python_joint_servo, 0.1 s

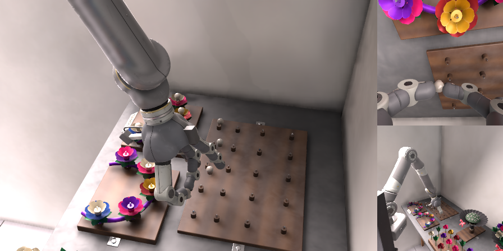R joints 31 28 1 125 -51 18 -23, 473 -296 893, 15 -30 -94, 84 54 -4, 9, tips 0 -19 157, 30 104 172, 0 13 160, -30 102 173. Torso joints 775. Base. Camera 125 -850 1565, 43 67 -61, 84 -54 0
arm.servo_j([0.538, 0.481, 0.017, 2.189, -0.893, 0.307, -0.404])
arm.gripper.move(0.009)
arm.move_thumb(0.000, -0.019, 0.157)
arm.move_index(0.030, 0.104, 0.172)
arm.move_middle(0.000, 0.013, 0.160)
arm.move_ring(-0.030, 0.102, 0.173)
torso.move(0.775)
base.move(0.000, 0.000, 0.000)

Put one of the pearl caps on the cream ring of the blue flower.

arm.servo_j([0.725, 0.418, 0.193, 2.239, -0.806, 0.389, -0.716])
arm.gripper.move(0.000)
arm.move_thumb(0.000, -0.016, 0.156)
arm.move_index(0.030, 0.099, 0.175)
arm.move_middle(0.000, 0.009, 0.158)
arm.move_ring(-0.030, 0.096, 0.176)
